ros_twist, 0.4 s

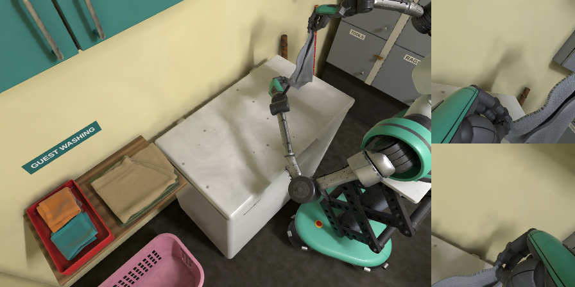R 577 -55 1210, 21 13 -97, 98 -2 20, 0, tips 15 47 121, 23 56 126, 4 54 124, -13 50 122, -28 52 109. L 550 81 1026, 2 -92 -39, -100 -1 -2, 0, tips 17 -51 120, 23 -59 126, 4 -52 124, -12 -51 122, -28 -53 109. Base. Camera 29 894 1906, 45 -34 -83, -64 -77 -4

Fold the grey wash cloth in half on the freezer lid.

right_twist: {linear: {x: 0.022, y: -0.022, z: -0.030}, angular: {x: 0.02, y: 0.04, z: 0.08}}
right_gripper: {position: 0.000}
right_thumb: {thumb_x: 0.000, thumb_y: 0.000, thumb_z: 0.000}
right_index: {index_x: 0.000, index_y: 0.000, index_z: 0.000}
right_middle: {middle_x: 0.000, middle_y: 0.000, middle_z: 0.000}
right_ring: {ring_x: 0.000, ring_y: 0.000, ring_z: 0.000}
right_little: {little_x: 0.000, little_y: 0.000, little_z: 0.000}
left_twist: {linear: {x: 0.031, y: 0.061, z: 0.056}, angular: {x: 0.55, y: -0.06, z: 0.01}}
left_gripper: {position: 0.000}
left_thumb: {thumb_x: 0.000, thumb_y: 0.000, thumb_z: 0.000}
left_index: {index_x: 0.000, index_y: 0.000, index_z: 0.000}
left_middle: {middle_x: 0.000, middle_y: 0.000, middle_z: 0.000}
left_ring: {ring_x: 0.000, ring_y: 0.000, ring_z: 0.000}
left_little: {little_x: 0.000, little_y: 0.000, little_z: 0.000}
cmd_vel: {linear: {x: 0.000, y: 0.000}, angular: {z: 0.000}}
